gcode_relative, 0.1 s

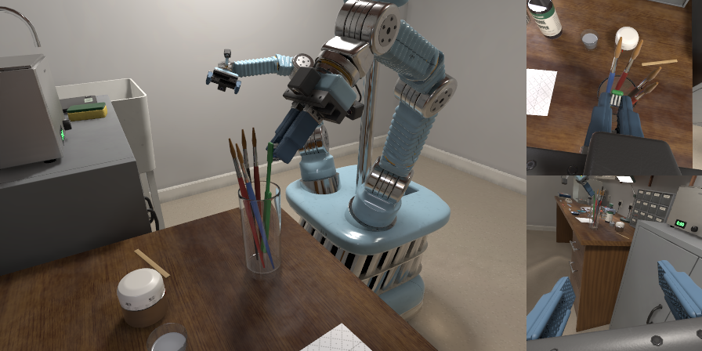R 374 -313 161, 42 90 -7, 85 -37 37, 94. L 566 465 207, 71 7 -70, 5 -100 -5, 11. Camera 789 877 391, -38 -82 -43, -89 44 -5

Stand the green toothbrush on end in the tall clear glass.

T2 G91 G1 X1.4 Y0.6 Z-6.5 A0.0 B0.0 C0.0 S0.3
